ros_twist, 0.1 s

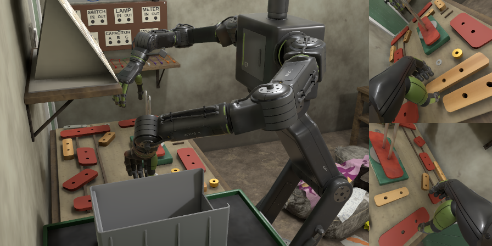R 474 -217 119, 0 0 -100, 81 58 0, 78, tips 14 0 124, 21 94 126, 4 93 125, -13 94 121, -28 93 108. L 514 221 40, 0 0 -100, -3 100 0, 41, tips 15 -19 125, 21 -75 125, 4 -75 125, -12 -76 121, -27 -78 109. Base. Camera 701 1181 630, -27 -88 -40, -95 30 -1

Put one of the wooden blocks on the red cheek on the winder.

right_twist: {linear: {x: 0.000, y: 0.000, z: 0.000}, angular: {x: 0.00, y: 0.00, z: 0.00}}
right_gripper: {position: 0.078}
right_thumb: {thumb_x: 0.000, thumb_y: 0.000, thumb_z: 0.000}
right_index: {index_x: 0.000, index_y: 0.000, index_z: 0.000}
right_middle: {middle_x: 0.000, middle_y: 0.000, middle_z: 0.000}
right_ring: {ring_x: 0.000, ring_y: 0.000, ring_z: 0.000}
right_little: {little_x: 0.000, little_y: 0.000, little_z: 0.000}
left_twist: {linear: {x: -0.001, y: 0.001, z: -0.030}, angular: {x: 0.00, y: 0.00, z: 0.00}}
left_gripper: {position: 0.041}
left_thumb: {thumb_x: 0.000, thumb_y: 0.000, thumb_z: 0.000}
left_index: {index_x: 0.000, index_y: 0.000, index_z: 0.000}
left_middle: {middle_x: 0.000, middle_y: 0.000, middle_z: 0.000}
left_ring: {ring_x: 0.000, ring_y: 0.000, ring_z: 0.000}
left_little: {little_x: 0.000, little_y: 0.000, little_z: 0.000}
cmd_vel: {linear: {x: 0.000, y: 0.000}, angular: {z: 0.00}}
